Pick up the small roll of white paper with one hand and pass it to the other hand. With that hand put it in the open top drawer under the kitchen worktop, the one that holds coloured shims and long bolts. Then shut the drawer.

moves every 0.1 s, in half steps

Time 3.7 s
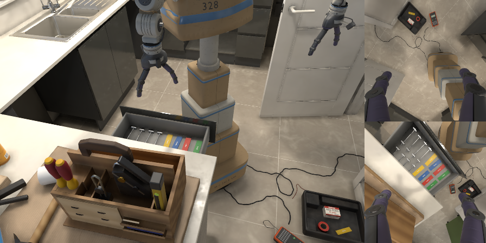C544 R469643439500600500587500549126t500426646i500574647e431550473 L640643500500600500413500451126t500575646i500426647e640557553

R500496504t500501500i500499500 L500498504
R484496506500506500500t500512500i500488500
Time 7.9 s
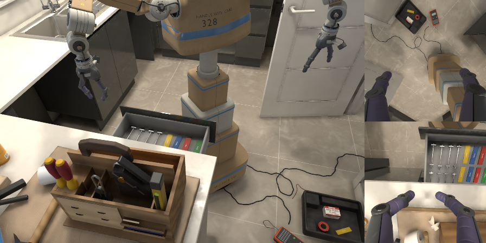C544 R404662450500600500596500473039t500472646i500527647e404574502 L640665500500600500413500451126t500575646i500426647e641580552

R502538504e502544494 L500538504e500544496
R500540504e502544494 L500540504e500546496
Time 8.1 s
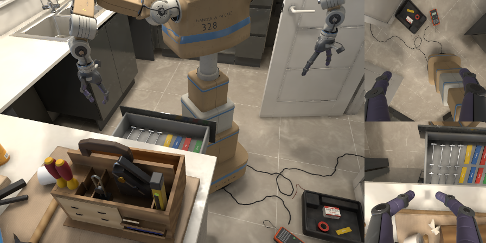C544 R404666450500600500596500473039t500472646i500527647e404579502 L640668500500600500413500451126t500575646i500426647e642585552

R500538504e502544496 L500540504e500546496
R500540502e502546494 L500542502e500546496
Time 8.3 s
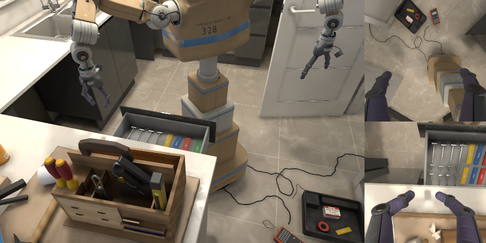C544 R404671450500600500596500473039t500472646i500527647e404583502 L640674500500600500413500451126t500575646i500426647e642589552

R500538502e502546494 L500540502e500546496
R502538504e502544496 L500538504e500544496
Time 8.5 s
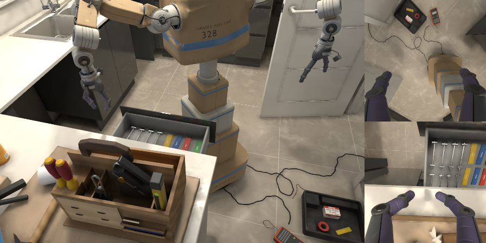C544 R404676450500600500596500473039t500472646i500527647e404588502 L640679500500600500413500451126t500575646i500426647e642594552

R502540504e502544496 L500540504e500546496
R500542504e502546494 L500544504e502550496
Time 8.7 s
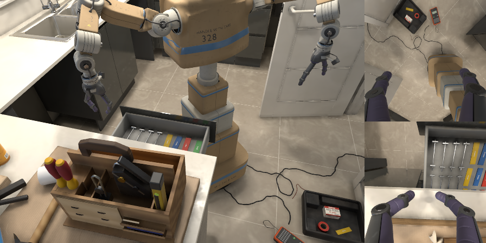C544 R404679450500600500596500473039t500472646i500527647e405592502 L640682500500600500413500451126t500575646i500426647e642599552

R500542504e502546494 L502544504e502550496
R500538504e502544496 L502540502e500544496
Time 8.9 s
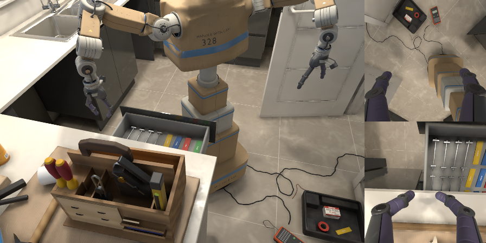C544 R404685450500600500596500473039t500472646i500527647e405597502 L640688500500600500413500451126t500575646i500426647e643604552

R500540504e502546496 L500542502e500546496
R500544504e502548494 L498546504e502550496
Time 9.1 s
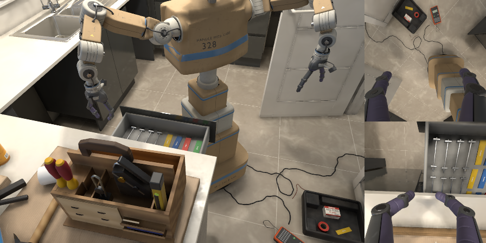C544 R404689450500600500596500473039t500472646i500527647e405601502 L640692500500600500413500451126t500575646i500426647e643609552

R502542502e502546494 L500542504e502548496
R502540502e502544494 L500540502e502546496
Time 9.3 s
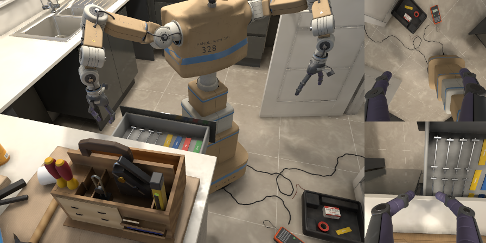C544 R404694450500600500596500473039t500472646i500527647e405606502 L640697500500600500413500451126t500575646i500426647e643614552

R500538504e502544496 L500540502e502546496
R500538504e502544496 L500542504e502548496
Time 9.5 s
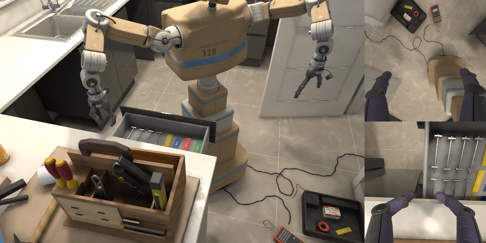C544 R404699450500600500596500473039t500472646i500527647e405611502 L640702500500600500413500451126t500575646i500426647e644618552

R500538504e502542496 L502538504e502546496
R500538504e502542494 L502540504e502546496
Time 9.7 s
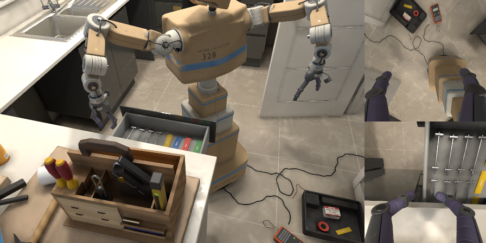C544 R404703450500600500596500473039t500472646i500527647e405615502 L640706500500600500413500451126t500575646i500426647e644623552

R500538502e502542494 L500540502e502546496
R502538502e502542494 L500538502e502544496
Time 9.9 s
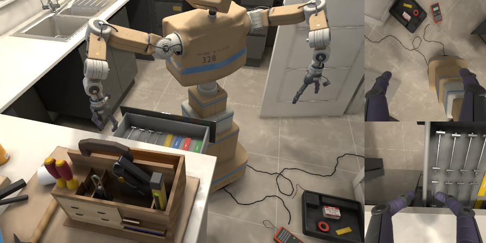C544 R404707450500600500596500473039t500472646i500527647e405619502 L640710500500600500413500451126t500575646i500426647e645628552

R502540504e502544494 L500540504e502546496
R500540504e502544496 L500540504e502546496
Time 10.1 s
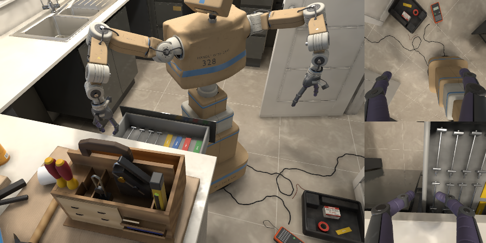C544 R404712450500600500596500473039t500472646i500527647e405623502 L640715500500600500413500451126t500575646i500426647e645632552

R500538504e504544496 L500540504e502548496
R500538502e504544494 L500540502e504550496
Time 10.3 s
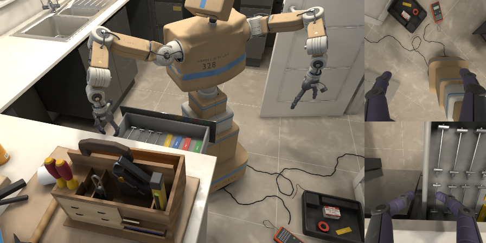C544 R404716450500600500596500473039t500472646i500527647e405628502 L640719500500600500413500451126t500575646i500426647e646637552

R502536502e504542494 L500538502e504548496
R500530502e504538496 L500532502e504544496
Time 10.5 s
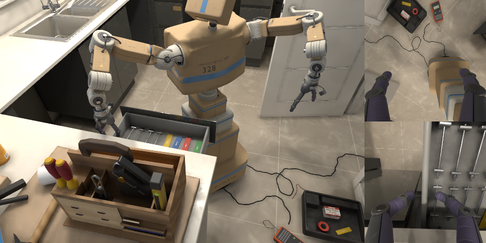C544 R404720450500600500596500473039t500472646i500527647e406632502 L640723500500600500413500451126t500575646i500426647e646642552

R500522504e504532498 L500524504e502538496
R500512504e504520498 L500514502e502526496
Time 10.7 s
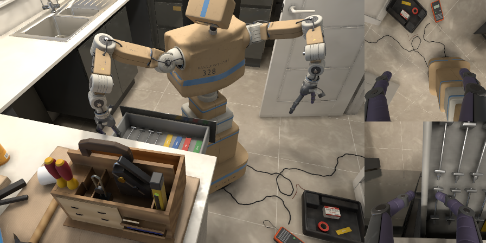C544 R404723450500600500596500473039t500472646i500527647e406635502 L640726500500600500413500451126t500575646i500426647e647646552

R500506504 Le500514496
R500502502
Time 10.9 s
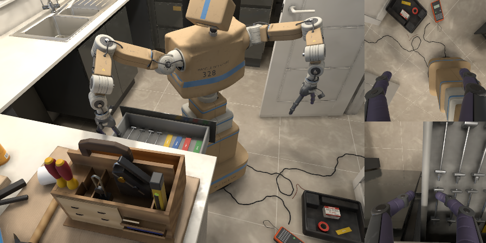C544 R404724450500600500596500473039t500472646i500527647e406636503 L640727500500600500413500451126t500575646i500426647e647648552

hold
hold
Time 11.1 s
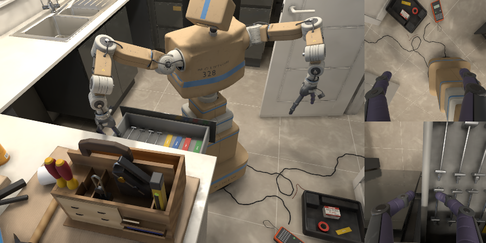C544 R404724450500600500596500473039t500472646i500527647e406637502 L640727500500600500413500451126t500575646i500426647e647648552

hold
Rt500505500i500494500
hold
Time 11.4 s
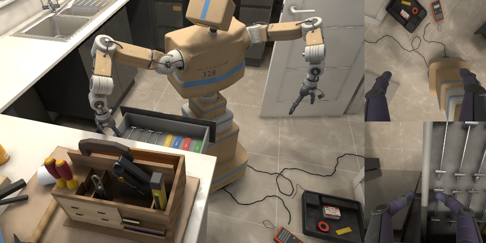C544 R404724450500600500596500473037t500473646i500526647e406637502 L640727500500600500413500451126t500575646i500426647e647648552

Rt500505500i500494500
Rt500505500i500494500
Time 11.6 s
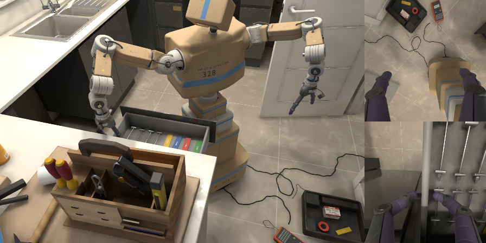C544 R404724450500600500596500473030t500476646i500523647e406637502 L640727500500600500413500451126t500575646i500426647e647648552

Rt500505500i500494500
Rt500505500i500494500
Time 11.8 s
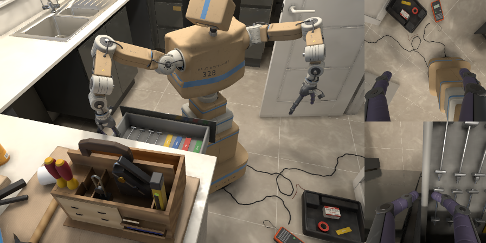C544 R404724450500600500596500473023t500480646i500519647e406637502 L640727500500600500413500451126t500575646i500426647e647648552

Rt500505500i500494500
Rt500505500i500494500
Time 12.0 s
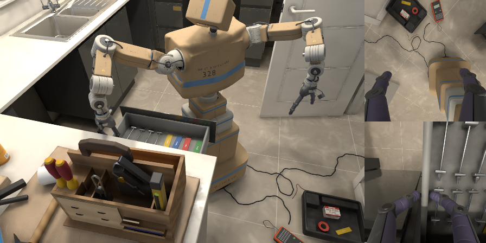C544 R404724450500600500596500473016t500483646i500515647e406637502 L640727500500600500413500451126t500575646i500426647e647648552

Rt500505500i500494500
Rt500505500i500494500
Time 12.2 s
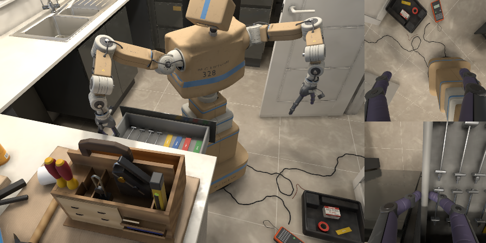C544 R404724450500600500596500473010t500486646i500512647e406637502 L640727500500600500413500451126t500575646i500426647e647648552

Rt500501500i500497499
Rt500508496i500487494
Rt500515493i500477488
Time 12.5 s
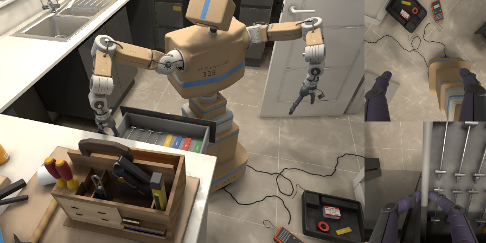C544 R404724450500600500596500473008t500487646i500511647e406637502 L640727500500600500413500451126t500575646i500426647e647648552

Rt500519490i500472483
R502496506i500472484
R507496524t500519491i500472484
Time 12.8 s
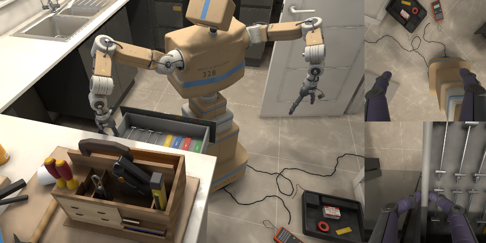C544 R404724450500600500596500473006t500488646i500510646e406637503 L640727500500600500413500451126t500575646i500426647e647648552

R511496544
R516496558
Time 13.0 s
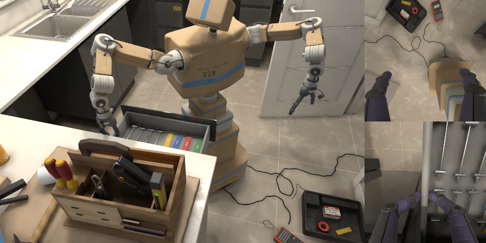C544 R405724454500600500596500473006t500488646i500510646e405636506 L640727500500600500413500451126t500575646i500426647e647648552

R518496560
R518496560
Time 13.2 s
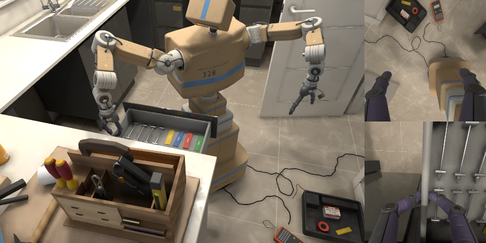C544 R407724460500600499596500473006t500488646i500510646e405635511 L640727500500600500413500451126t500575646i500426647e647648552

R516496560
R516496560
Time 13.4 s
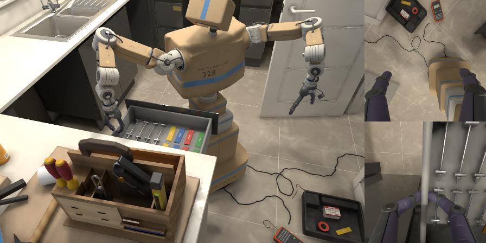C544 R408724464500600499596500473006t500488646i500510646e405634517 L640727500500600500413500451126t500575646i500426647e647648552

R516496558
R515496556
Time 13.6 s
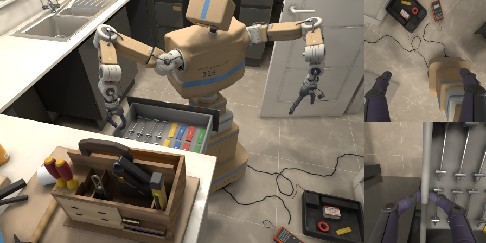C544 R410724471500600499596500473006t500488646i500510646e405634522 L640727500500600500413500451126t500575646i500426647e647648552

R515496554
R513496550
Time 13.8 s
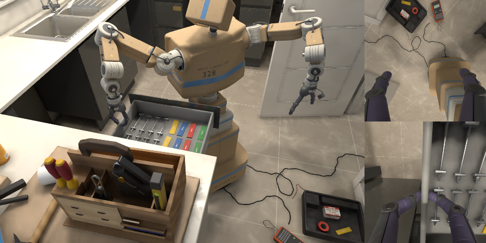C544 R412724476500600499596500473006t500488646i500510646e405633527 L640727500500600500413500451126t500575646i500426647e647648552

R511496544
R511496536
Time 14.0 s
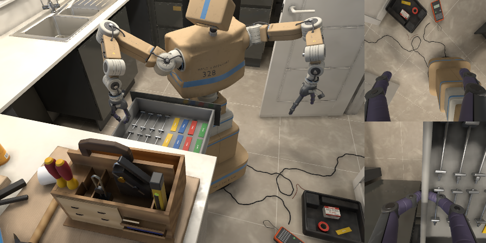C544 R413724481500600499596500473006t500488646i500510646e406633531 L640727500500600500413500451126t500575646i500426647e647648551

R509496530e499510522
R505496520e494512514
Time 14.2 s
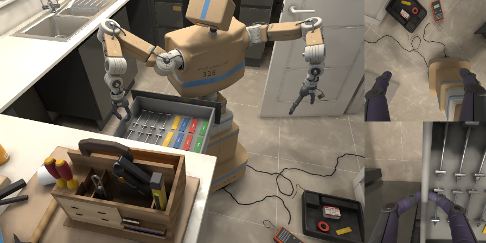C544 R414724484500600500596500473006t500488646i500510646e406633534 L640727500500600500413500451126t500575646i500426647e647648551

R502496510
hold
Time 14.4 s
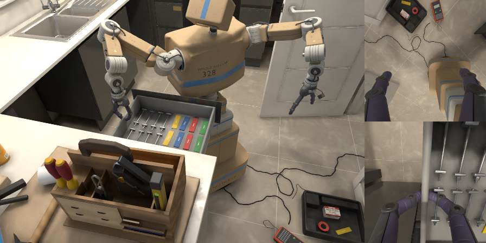C544 R414724485500600500596500473006t500488646i500510646e406634535 L640727500500600500413500451126t500575646i500426647e647648551

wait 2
L500498504
hold
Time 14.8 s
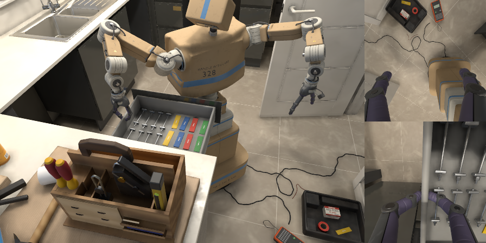C544 R414724485500600500596500473006t500488646i500510646e406634535 L640727500500600500413500451126t500575646i500426647e647648551

R500494500
hold
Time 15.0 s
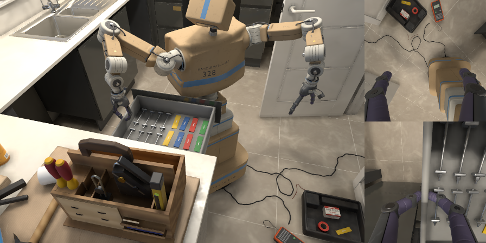C544 R414724485500600500596500473006t500488646i500510646e406634535 L640727500500600500413500451126t500575646i500426647e647648552

hold
Rt500510496i500485494
Rt500500501i500499500
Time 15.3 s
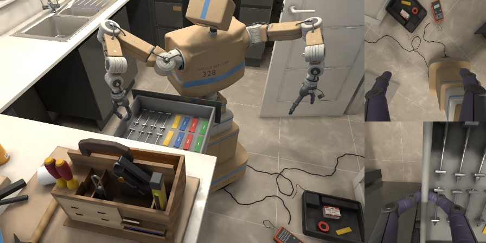C544 R414724485500600500596500473007t500487646i500510647e406634535 L640727500500600500413500451126t500575646i500426647e647648552

Rt500498500i500502500
Rt500496499i500504499
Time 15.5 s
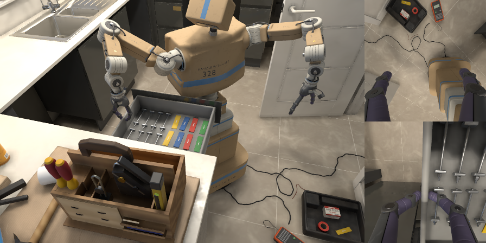C544 R414724485500600500596500473011t500485646i500512647e406634535 L640727500500600500413500451126t500575646i500426647e647648552

Rt500494499i500508499
R500498504t500494500
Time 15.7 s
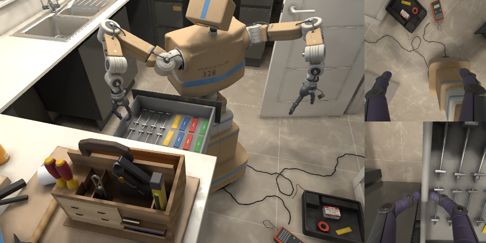C544 R414724485500600500596500473018t500481646i500516646e406634535 L640727500500600500413500451126t500575646i500426647e647648551

Rt500498500i500505500
hold
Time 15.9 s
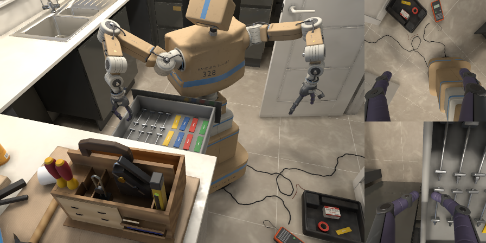C544 R414724485500600500596500473023t500480646i500519646e406634535 L640727500500600500413500451126t500575646i500426647e647648551

R500482502t500489500i500512500
R500456500t500476500i500524500
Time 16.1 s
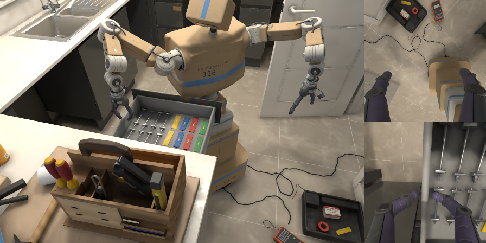C544 R414722485500600500596500473035t500474646i500525647e406633535 L640727500500600500413500451126t500575646i500426647e647648551

R490430488494498500500t500469500i500532500e512486516
R473416469486494502500i500524500e504502518
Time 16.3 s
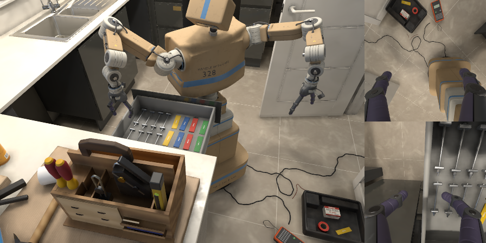C544 R413714483500600497597500474075t500453646i500545647e408631537 L640727500500600500413500451126t500575646i500426647e647648552

R457416449476490503500e498510510
R448422433470488503500t500496500e498506504
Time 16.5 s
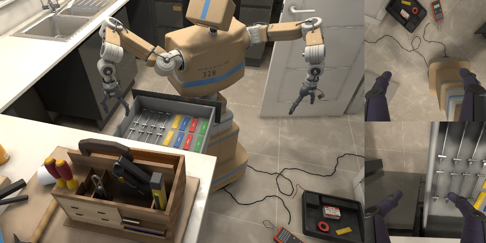C544 R408706476499599488597498478088t500447646i500552647e408632539 L640727500500600500413500451126t500575646i500426647e647648552

R444432423466486503500
R444444419464484505500
